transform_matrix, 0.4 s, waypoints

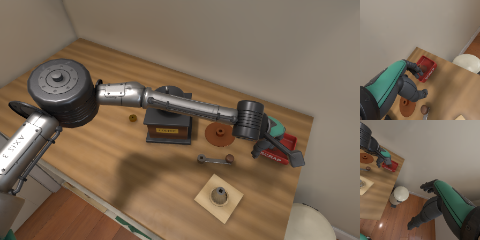R 441 -170 1131, 0 0 -100, 100 0 0, 96, tips 15 -12 123, 21 106 124, 4 106 125, -13 107 122, -28 104 102. L 639 72 915, 1 1 -100, -99 13 -1, 40, tips 15 -19 124, 24 -74 125, 6 -74 126, -10 -40 65, -22 -40 58. Base. Camera 270 3 1429, 43 46 -78, 70 -71 -3
right matrix: -0.001 1.000 0.001 0.441 1.000 0.001 0.002 -0.170 0.002 0.001 -1.000 1.131; gripper: 0.096; thumb: 0.015 -0.012 0.123; index: 0.021 0.106 0.124; middle: 0.004 0.106 0.125; ring: -0.013 0.107 0.122; little: -0.028 0.104 0.102
left matrix: -0.125 -0.992 0.013 0.639 -0.992 0.125 0.007 0.072 -0.009 -0.012 -1.000 0.915; gripper: 0.040; thumb: 0.015 -0.019 0.124; index: 0.024 -0.074 0.125; middle: 0.006 -0.074 0.126; ring: -0.010 -0.040 0.065; little: -0.022 -0.040 0.058
base: 0.000 0.000 0.000

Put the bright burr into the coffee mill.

right matrix: 0.000 1.000 0.001 0.441 1.000 0.000 0.001 -0.170 0.001 0.001 -1.000 1.131
left matrix: -0.179 -0.984 0.008 0.489 -0.984 0.179 0.011 0.083 -0.012 -0.005 -1.000 0.905; middle: 0.006 -0.074 0.125; little: -0.021 -0.039 0.060
